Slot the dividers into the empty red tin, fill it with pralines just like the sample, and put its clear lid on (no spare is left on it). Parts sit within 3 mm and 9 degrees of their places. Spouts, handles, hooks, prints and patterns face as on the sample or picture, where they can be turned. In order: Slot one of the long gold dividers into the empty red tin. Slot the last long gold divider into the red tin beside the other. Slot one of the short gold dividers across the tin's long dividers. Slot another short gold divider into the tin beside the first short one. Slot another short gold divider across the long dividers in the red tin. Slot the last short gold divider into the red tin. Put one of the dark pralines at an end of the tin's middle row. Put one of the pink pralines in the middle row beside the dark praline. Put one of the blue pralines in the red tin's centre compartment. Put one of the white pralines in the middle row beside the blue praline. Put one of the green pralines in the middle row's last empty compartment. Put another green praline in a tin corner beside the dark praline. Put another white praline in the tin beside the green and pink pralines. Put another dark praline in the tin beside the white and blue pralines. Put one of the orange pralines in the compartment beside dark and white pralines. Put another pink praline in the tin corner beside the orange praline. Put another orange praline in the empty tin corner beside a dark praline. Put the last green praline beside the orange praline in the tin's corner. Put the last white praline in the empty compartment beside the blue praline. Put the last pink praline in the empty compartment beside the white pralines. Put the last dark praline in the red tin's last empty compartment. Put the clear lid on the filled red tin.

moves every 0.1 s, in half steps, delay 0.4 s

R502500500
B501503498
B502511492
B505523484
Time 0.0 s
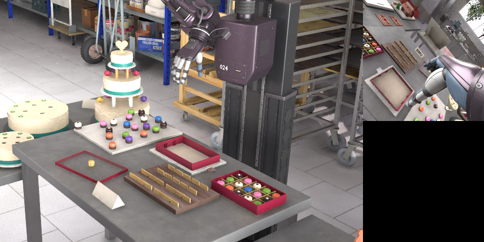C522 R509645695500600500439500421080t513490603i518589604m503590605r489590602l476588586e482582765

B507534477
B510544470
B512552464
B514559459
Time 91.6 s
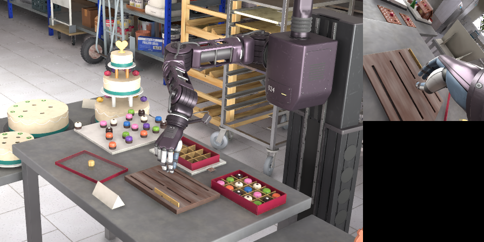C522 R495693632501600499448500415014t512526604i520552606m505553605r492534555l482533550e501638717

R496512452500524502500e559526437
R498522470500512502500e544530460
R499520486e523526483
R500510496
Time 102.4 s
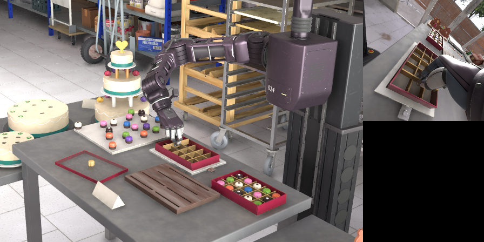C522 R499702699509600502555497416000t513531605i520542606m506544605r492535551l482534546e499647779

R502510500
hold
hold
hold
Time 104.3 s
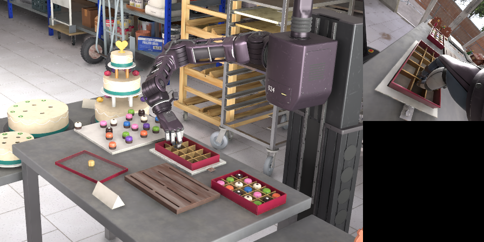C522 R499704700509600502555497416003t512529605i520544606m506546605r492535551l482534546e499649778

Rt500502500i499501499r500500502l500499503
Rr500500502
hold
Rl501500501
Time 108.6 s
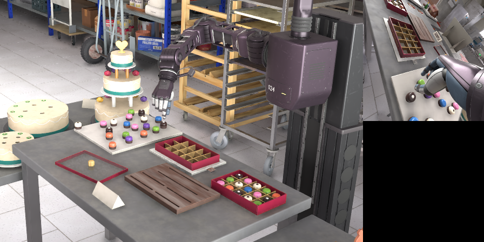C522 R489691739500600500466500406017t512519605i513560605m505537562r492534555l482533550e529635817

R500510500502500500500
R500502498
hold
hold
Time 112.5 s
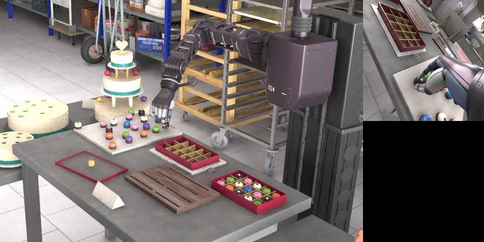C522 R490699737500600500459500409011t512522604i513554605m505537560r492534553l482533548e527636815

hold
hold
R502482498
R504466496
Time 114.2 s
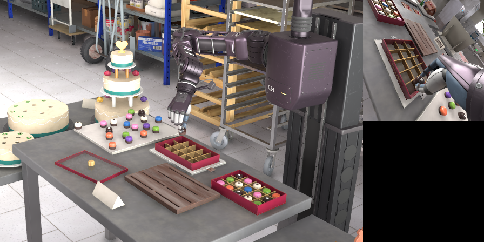C522 R506692701500600500461500408011t512522604i513554605m505537560r492534553l482533548e503643789

R533504432e486508415
R527508447
R522514459
R513524475
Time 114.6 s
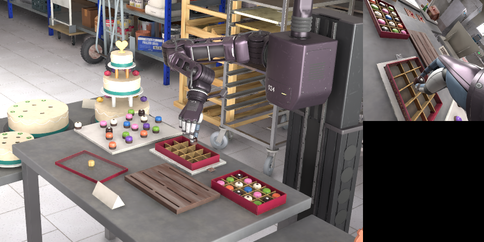C522 R514692683500600500463500407011t512522604i513554605m505537560r492534553l482533548e496647768

R505534490
R504534498
R502528500
R504516498
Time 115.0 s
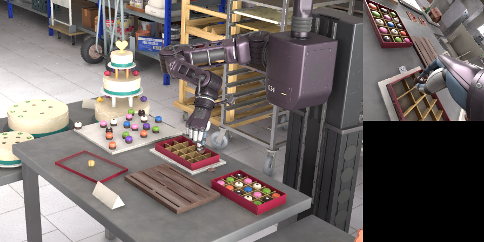C522 R518695675500600500463500407011t512522604i513554605m505537560r492534553l482533548e495650757

hold
R502500500
hold
hold
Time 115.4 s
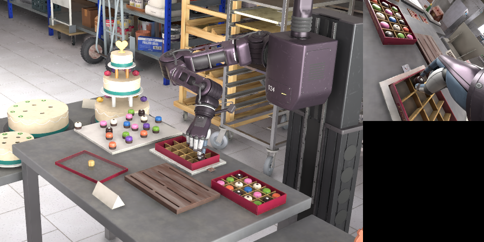C522 R518701674500600500463500407011t512522604i513554605m505537560r492534553l482533548e496654757

hold
R502498498
R504498498t500503499i500497499
Rt500501500i500499500
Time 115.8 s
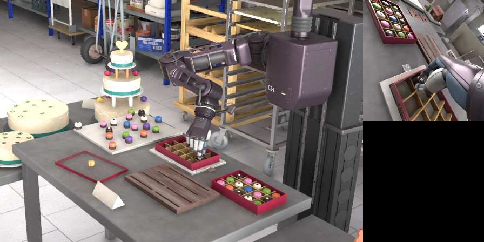C522 R518701674500600500463500407011t512522604i513554605m505537560r492534553l482533548e496654757

Rt500499500i500501500
R502500498t500497500i500503500
Rt500496500i500504500
hold
Rt500499500i500503500m500500501r500500501l500500501
Rt500501500i500502500m500500502r500500502
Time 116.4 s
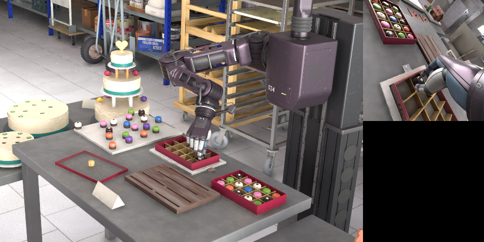C522 R518701674500600500463500407013t512520605i513555606m505537560r492534553l482533548e496654757

hold
R502498500l500500501
R502494500t500499500i500502500m500500501r500500501
R502478500
R500464500
R494464508
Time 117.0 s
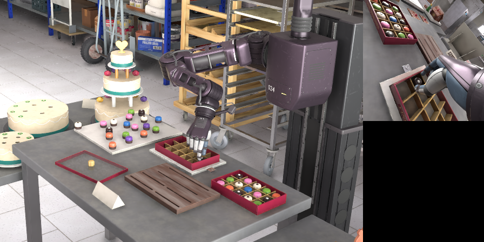C522 R519701674500600500463500407017t512519604i513560606m505537561r492534555l482533549e496654757

R483472519
R466482538500496502500
R451490557500494500500
R440496571500492500500e517470601
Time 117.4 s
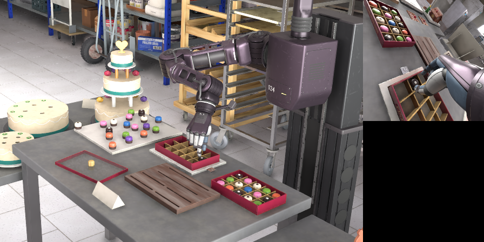C522 R518695675500600500463500407018t512518604i513561606m505537562r492534555l482533550e495651757

R432498578500494500500
R430498582502494500500
R428498582502492500500
R428498582500492500500
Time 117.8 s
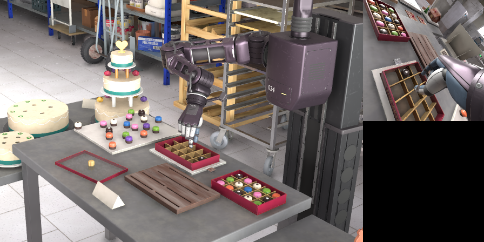C522 R509693685500600500466500406019t512518604i513561606m505537562r492534555l482533550e497646772

R428500582500492500500
R428500582500492502500
R428500580502492502500
R430500580502492502500
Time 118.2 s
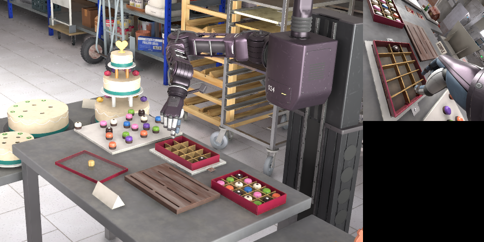C522 R494692702500600500471500404019t512518604i513561606m505537562r492534555l482533550e504641791

R432500578500492500500
R438500571500494500500
R443500563500494500500
R453502552502494502500
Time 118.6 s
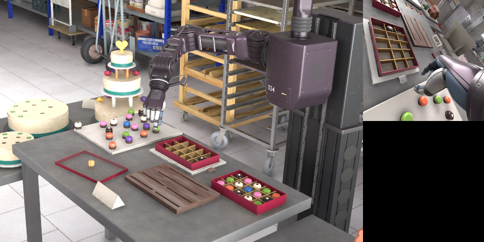C522 R479693718500600500476500403019t512518604i513561606m505537562r492534555l482533550e511639801

R460506544
R472512531
R483516521
R493512510
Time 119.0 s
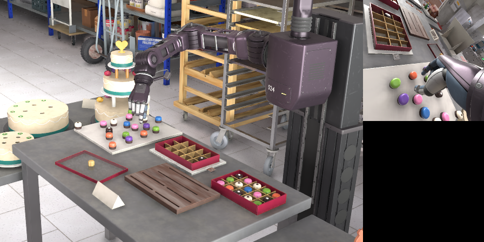C522 R468693732500600500480500402019t512518604i513561606m505537562r492534555l482533550e513639804

hold
R500498498500498500500
R502498498
R502500498500500500500
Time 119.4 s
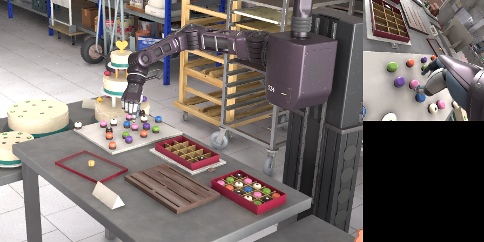C522 R463696737500600500481500402019t512518604i513561606m505537562r492534555l482533550e514640804

R502506500
R500514500
R500522500
R502526500
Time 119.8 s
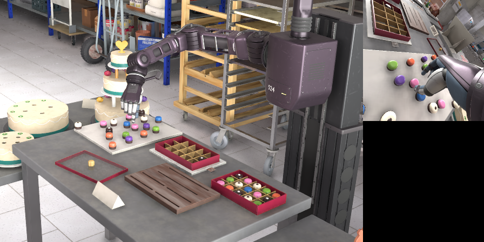C522 R463696737500600500481500402019t512518604i513561606m505537562r492534555l482533550e513640804

R502522498e496498496
R502516498
R502510498
hold
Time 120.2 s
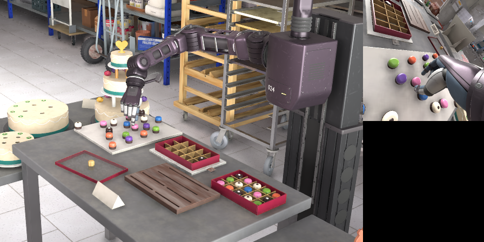C522 R463700737500600500481500402019t512518604i513561606m505537562r492534555l482533550e513641803

hold
hold
Rt500505500i500489500
hold
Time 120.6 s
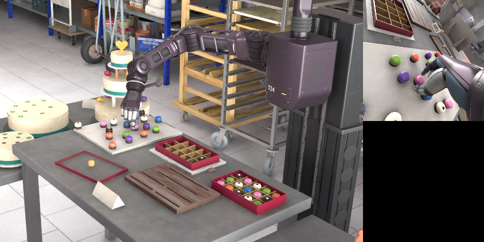C522 R463702737500600500481500402019t512518604i513561606m505537562r492534555l482533550e513640803

Rt500505500i500494500
Rt500501500i500497499
Rt501504499i501496498m500500499r500500499
Ri501495499m500500498r500500498l501500499
R500496498
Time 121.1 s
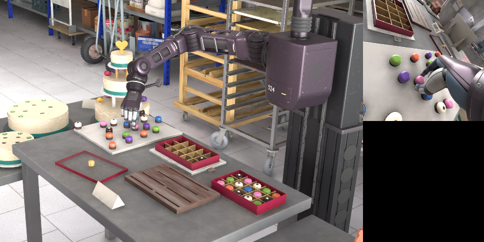C522 R463702737500600500481500402012t512521605i513554606m505537562r492534555l482533550e513640803

R502494498t500504499l500501498
R502490498
R502488500
R502486500
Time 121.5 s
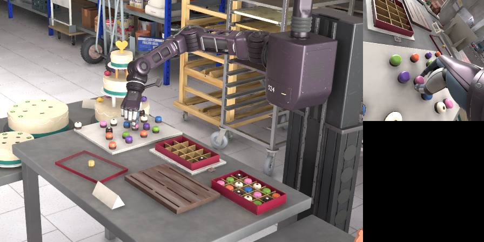C522 R463702737500600500481500402012t513521604i513553606m506537561r492534554l482533549e513640803

R502486498
R502488498
R502492498
hold
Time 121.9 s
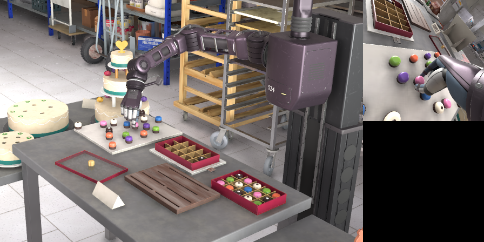C522 R463700737500600500481500402011t513521604i513553606m506537560r492534553l482534548e513640803

hold
hold
R502482498
R504466496
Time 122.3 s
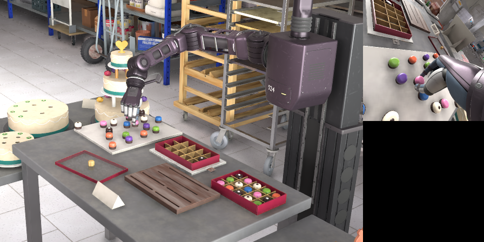C522 R463699737500600500481500402011t513521604i513553606m506537560r492534553l482534548e513640803

R515464483
R528472469
R549484445500498500500
R566492427500496500500
R576498416
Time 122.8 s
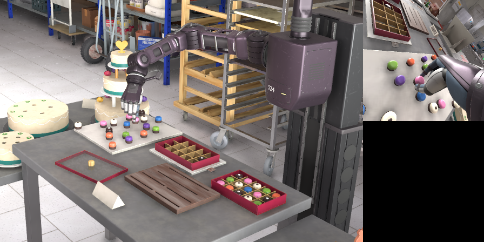C522 R464694736500600500481500402011t513521604i513553606m506537560r492534553l482534548e513638804

R580498412500496498500
R582498412500496498500
R582500412500496500500e468502456
R582500410498496500500
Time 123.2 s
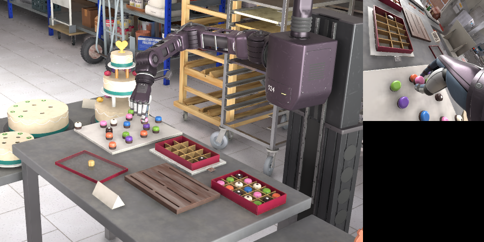C522 R475692723499600500483500402011t513521604i513553606m506537560r492534553l482534548e512639802

R580498412498496500500
R578500416
R572500420500498498500
R564500429500498498500
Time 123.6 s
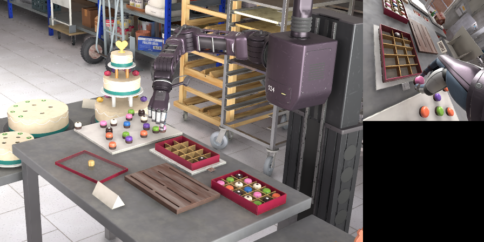C522 R491692705499600500486500401011t513521604i513553606m506537560r492534553l482534548e505639793

R557502437500496500500
R546506452
R536514462e490510452
R523526477
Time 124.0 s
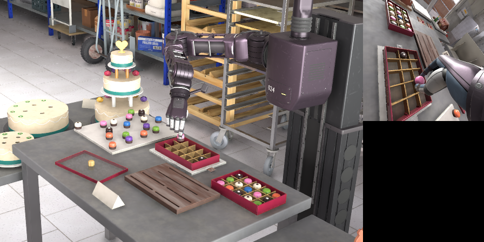C522 R505692690500600500488500401011t513521604i513553606m506537560r492534553l482534548e498642779

R511536487
R506536496
R502530500
R502518500
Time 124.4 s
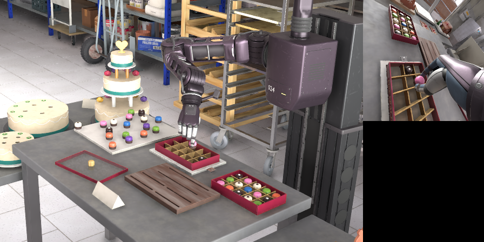C522 R512695682500600500489500401011t513521604i513553606m506537560r492534553l482534548e496645769

R502506500
hold
hold
hold
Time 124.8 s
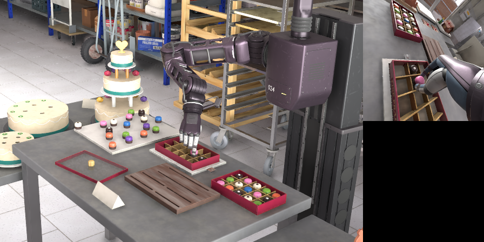C522 R513701681500600500489500401011t513521604i513553606m506537560r492534553l482534548e496649768

Rt500502500i500497499m500500499r500501499
Rt500501500i500499500r500500499
Rt500499500i500501500m500500501r500500501
Rt500497500i500504500m500500501r500499501
Rt500496500i500505500
Ri500504500
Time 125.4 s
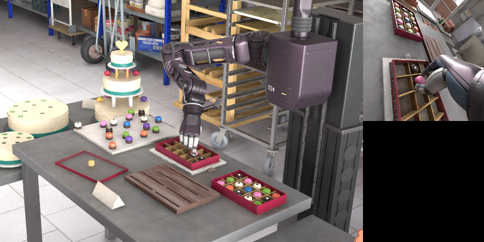C522 R513701681500600500489500401012t513520605i513553606m506537560r492534553l482534548e496649768

Rt500501500i500504500r500500501l500500501
Rm500500501
Rt500502500l500499502
R502498498r500500501
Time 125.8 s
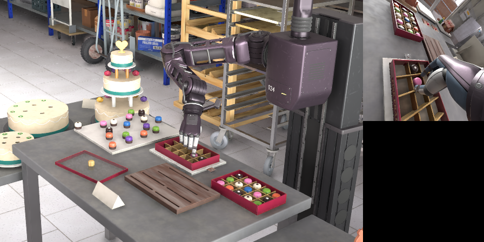C522 R513701681500600500489500401018t512517605i513558606m506537561r492533554l482534548e496649768

R502492498t500499500i500501500m500500501
R502478500l501500501
R502464502
R497462514t500499500
R490468531
R479482557
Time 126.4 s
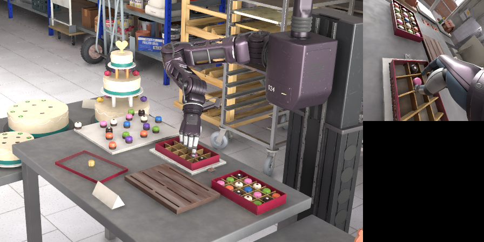C522 R513700681500600500489500401017t513519605i513560606m506537562r492533555l482533550e496648768

R468490582500502500500
R461496600500504500500
R459498608500504500500
R460500610500504500500
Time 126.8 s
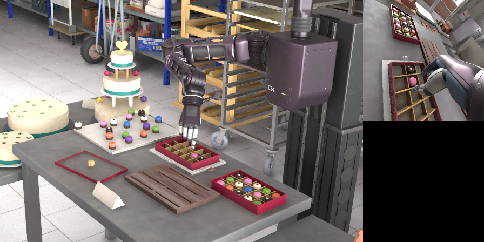C522 R511693685500600500489500401018t513518604i513561606m506537562r492533555l482533550e498644776

R457500608502504500500
R455500608502504500500
R457500608
R457500608500502500500
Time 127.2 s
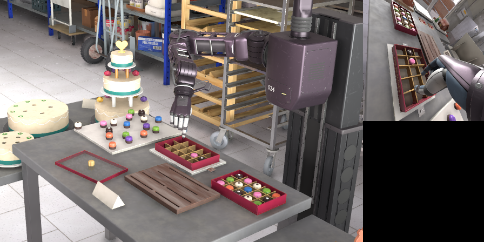C522 R503693706500600499486499401019t512518604i513561606m506537562r492533555l482533550e508640798

R457500608500504500500
R459500600
R465500590502502500500
R470502576502502500500
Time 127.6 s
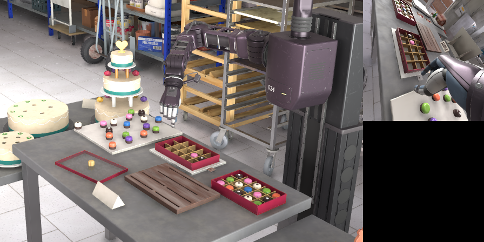C522 R495693728500600500484500401019t512518604i513561606m506537562r492533555l482533550e523636813

R475506561
R480512545
R488516531
R495512516
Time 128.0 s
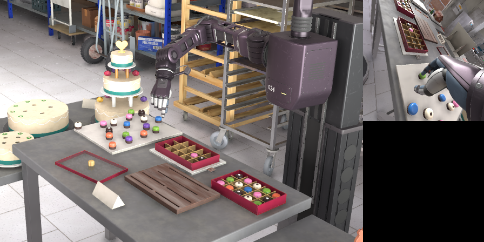C522 R487693748500600500482500402019t512518604i513561606m506537562r492533555l482533550e532634819

R498506504
hold
hold
hold
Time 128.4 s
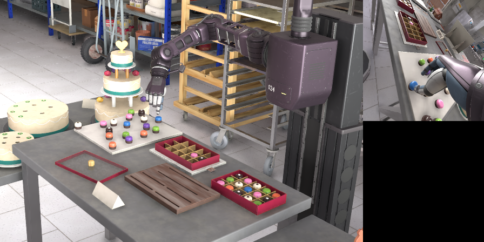C522 R483695757500600500481500402019t512518604i513561606m506537562r492533555l482533550e534633820

hold
R502508498
R502518500500502502500
R500526500
R500526500
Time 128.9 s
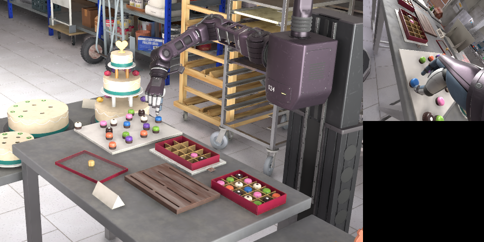C522 R483696757500600500481500402019t512518604i513561606m506537562r492533555l482533550e534633820

R502520498
R502514498e498510498
hold
hold
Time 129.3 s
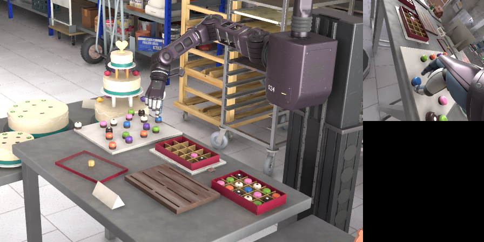C522 R483700757500600500480500402019t512518604i513561606m506537562r492533555l482533550e533634820

R500498498t500510500i500493500
hold
Rt500505500i500493500
Ri500496499
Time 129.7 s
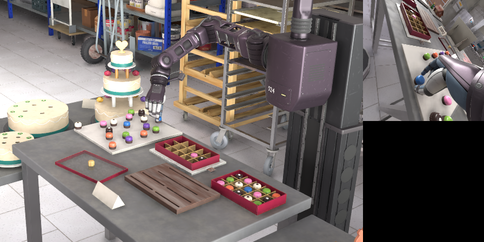C522 R483702757500600500481500402019t512518604i513561606m506537562r492533555l482533550e533635820

Rt500502499i500494498m500499499r500501499l500500499
Rt501505499i501494499m500499498r500501498l500500498
R502498498
R502494498m500500498
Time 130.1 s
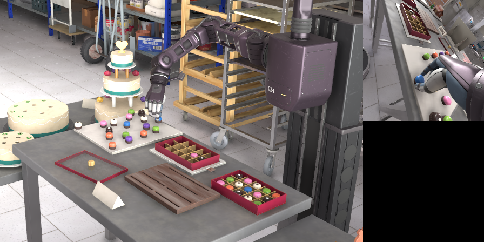C522 R483702757499600500480500402011t512523605i513556606m506537562r492533555l482533550e533635820

R500492498
R500488498
R500486498
R502484498
